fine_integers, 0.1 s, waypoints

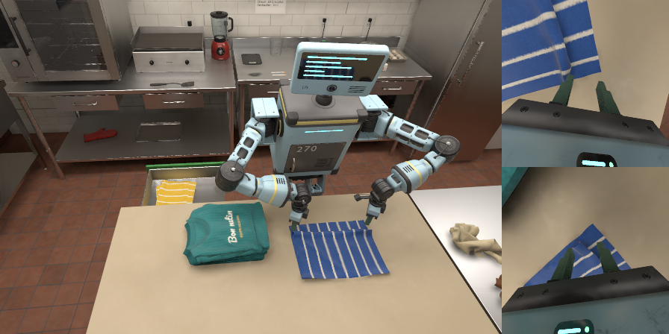R 334 -129 885, -4 1 -100, -87 49 4, 43. L 337 219 886, -5 1 -100, -86 50 4, 43. Base. Camera 1169 -465 2004, -74 11 -67, 12 99 3
33410,-12902,88497,15757,-26812,-465,4334,33747,21899,88644,15490,-26911,-452,4316,0,0,0

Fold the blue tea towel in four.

32526,-12474,88471,11535,-29016,-242,4334,32836,21396,88638,11281,-29009,-156,4316,0,65,0
